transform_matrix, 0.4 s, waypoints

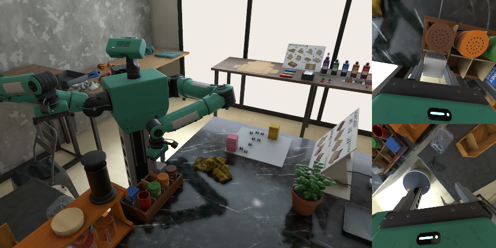R 384 -429 355, 0 0 -100, 0 -100 0, 110. L 457 -58 87, 0 0 -100, 50 -87 0, 51. Base. Camera 1383 -400 863, -77 41 -49, 49 87 -3
right matrix: 1.000 0.000 -0.002 0.384 0.000 -1.000 0.002 -0.429 -0.002 -0.002 -1.000 0.355; gripper: 0.110
left matrix: 0.869 0.496 0.001 0.457 0.496 -0.869 0.001 -0.058 0.002 -0.001 -1.000 0.087; gripper: 0.051
base: 0.000 0.000 0.000

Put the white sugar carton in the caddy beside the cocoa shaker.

right matrix: 1.000 0.000 -0.002 0.384 0.000 -1.000 0.001 -0.429 -0.002 -0.001 -1.000 0.355
left matrix: 0.869 0.496 -0.001 0.456 0.496 -0.869 0.004 -0.058 0.001 -0.004 -1.000 0.085; gripper: 0.066
